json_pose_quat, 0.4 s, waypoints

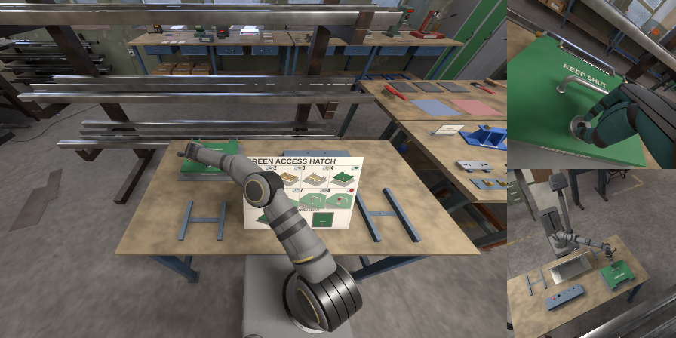R 582 381 75, 7 18 -98, 94 -34 0, 4, tips 13 27 104, 13 52 105, 6 36 63. Base. Head 0 49. Camera 17 159 677, 66 0 -75, 0 -100 0
{"arm": {"position": [0.582, 0.381, 0.075], "rotation": [0.055, -0.816, -0.570, -0.079], "gripper": 0.004, "thumb": [0.013, 0.027, 0.104], "index": [0.013, 0.052, 0.105], "middle": [0.006, 0.036, 0.063]}, "base": [0.000, 0.000, 0.000], "head": [0.000, 0.851]}

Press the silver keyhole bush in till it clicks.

{"arm": {"position": [0.581, 0.381, 0.061], "rotation": [0.055, -0.816, -0.571, -0.078], "gripper": 0.005}, "head": [-0.002, 0.850]}
